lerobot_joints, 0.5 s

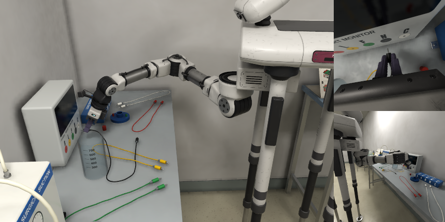R joints 44 101 -91 101 79 -66 48, 853 88 65, 48 12 -87, 24 -97 0, 11. Torso joints 570. Base. Camera 254 1060 688, 21 -87 -45, -97 -23 -2
{"j1.pos": 44.1, "j2.pos": 101.0, "j3.pos": -90.5, "j4.pos": 101.0, "j5.pos": 79.1, "j6.pos": -66.0, "j7.pos": 47.9, "grip.pos": 10, "t1.pos": 569.7, "forward.pos": 0.0, "left.pos": 0.0, "turn_left.pos": 0.0}

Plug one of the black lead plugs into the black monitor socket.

{"j1.pos": 42.3, "j2.pos": 100.5, "j3.pos": -90.6, "j4.pos": 98.2, "j5.pos": 79.1, "j6.pos": -66.1, "j7.pos": 46.6, "grip.pos": 0, "t1.pos": 569.7, "forward.pos": -0.2, "left.pos": 0.0, "turn_left.pos": 0.0}
